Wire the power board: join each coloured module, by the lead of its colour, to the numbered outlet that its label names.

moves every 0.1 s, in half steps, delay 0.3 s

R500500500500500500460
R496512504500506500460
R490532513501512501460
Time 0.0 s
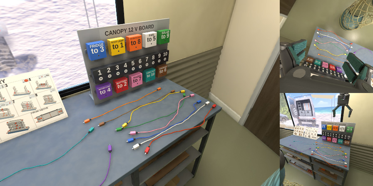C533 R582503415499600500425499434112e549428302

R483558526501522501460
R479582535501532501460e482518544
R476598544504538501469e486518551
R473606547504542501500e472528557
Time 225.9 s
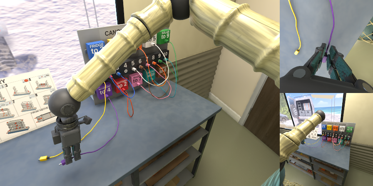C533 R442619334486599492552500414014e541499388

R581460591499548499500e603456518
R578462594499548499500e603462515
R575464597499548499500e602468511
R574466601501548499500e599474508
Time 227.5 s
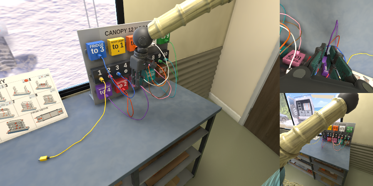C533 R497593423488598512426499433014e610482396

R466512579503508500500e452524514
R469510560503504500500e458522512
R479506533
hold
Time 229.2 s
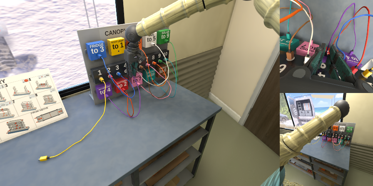C533 R485596451490598514418500442014e593491401

R483500523504500501500e492510503
R482502527506500503500
R479504533
hold
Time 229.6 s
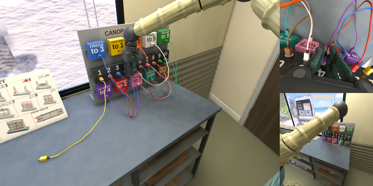C533 R483595452490598515418500442014e591492401

hold
R480504528
R480504531
R479504533
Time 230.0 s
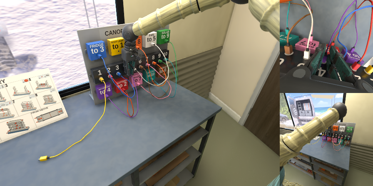C533 R482595453490599514419500442014e590493401

hold
hold
R492502514504500504500
R500500500501500501500
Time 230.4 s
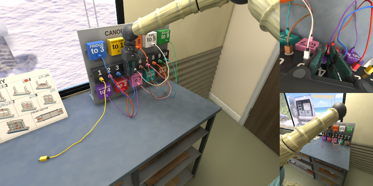C533 R482595453491599513419500442014e589493401

R501500496
hold
R499500496500500500500
hold
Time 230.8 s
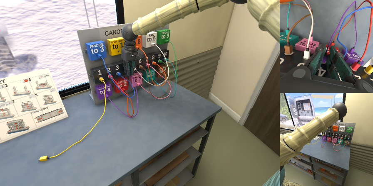C533 R482595453491599513419500442014e590492401

R501500496
R500500497500500500512
hold
R500498497
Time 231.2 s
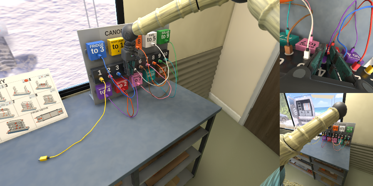C533 R482595453491599514418501442014e590492401

hold
hold
hold
hold
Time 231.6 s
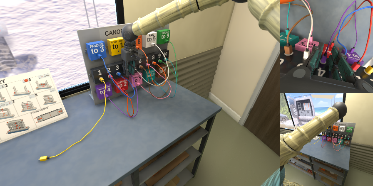C533 R482595453491599514418501442026e590492401

R507478490
R515456476e531478491
R532446447500498500500e552466487
R541456419500496500500e562458480
R528476395500492500500e549460479
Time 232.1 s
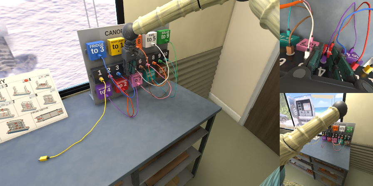C533 R484591451491599514418501442026e593489400

R506498380499484499500e527468481
R484512374499480499500e501476487
R471518376499476499500
R463520376497474500500
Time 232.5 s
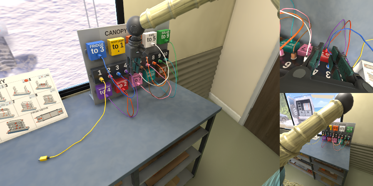C533 R490585430490599514422501437026e603481395

R457524379497474500500e456488493
R454526379497474500500e449494495
R453528380499474499500e441494492
R447528386500474500500e431496490
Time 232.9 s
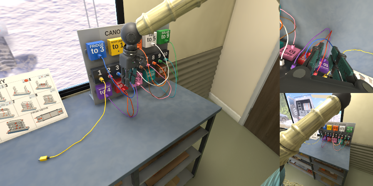C533 R483589404488599511435501424026e597476393

R440528390499472501500e422502491
R432532396497472500500e412508489
R423536404497472500500e402518488
R410540417499470501500e395528486
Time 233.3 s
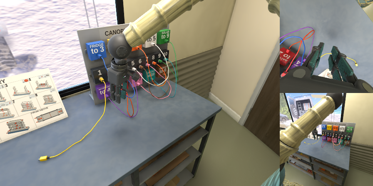C533 R472595380486599509451501413026e582475391

R402540428500470500500e392538486
R396542440500472500500e392548486
R391544451499472501500e397556485
R385546462500474503500e400566485
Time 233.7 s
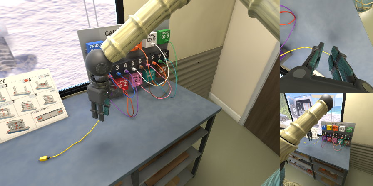C533 R454604361486599505471501404026e559480387

R384546470500474503500e402570482
R384546472501474501500e407572478
R387546472501474501500e411576474
R394550474501474501500e416580471
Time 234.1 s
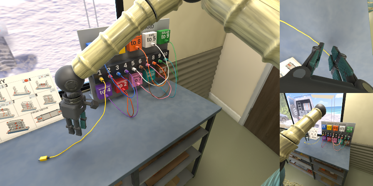C533 R430613352485599501491500400026e537494384

R402554479500476503500e425580471
R425554485500478503500e440570475
R450550490501482501500e459556482
R476530496
